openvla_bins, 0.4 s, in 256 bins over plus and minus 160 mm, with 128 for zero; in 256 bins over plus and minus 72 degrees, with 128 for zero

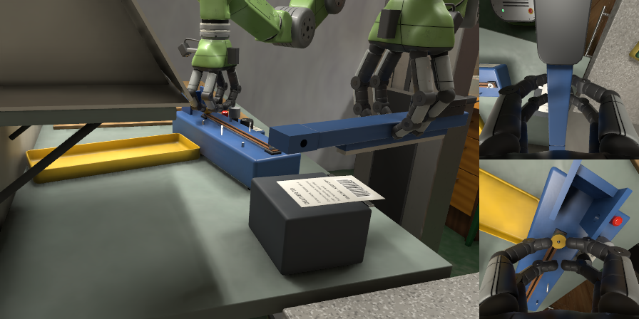R -52 -98 876, -3 94 33, 52 -27 81, 17, tips 19 -17 130, 18 17 130, -18 10 127, -18 -10 127. L 196 -48 535, -5 94 35, 52 32 -79, 29, tips 18 22 146, 18 -23 146, -18 -23 146, -18 22 146. Base. Camera 292, 5 -94 -35

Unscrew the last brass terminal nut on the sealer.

117 130 122 123 211 159 30 128 130 127 128 126 128 128 128 129 128 128 129 128 128 128 128 128 128 29 128 128 128 128 128 128 128 128 128 128 128 128 128 128 128
